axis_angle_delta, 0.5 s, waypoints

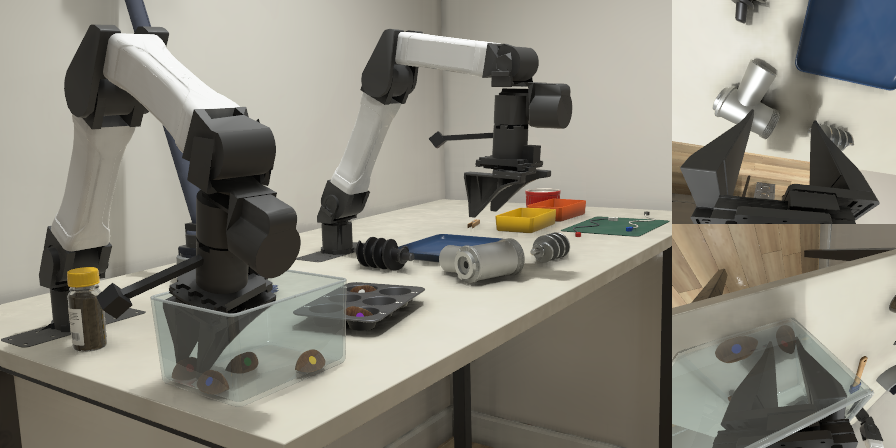R 383 -358 22, -31 16 -94, -95 -5 31, 30. L 398 292 109, -6 -1 -100, -1 100 -1, 75. Camera 1039 -888 301, -63 76 -16, 77 63 -5

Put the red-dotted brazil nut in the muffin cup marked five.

right position: 1.6 0.2 0.6; rotation: 0.10 -0.99 0.08 12.7
left position: 0.0 0.0 0.0
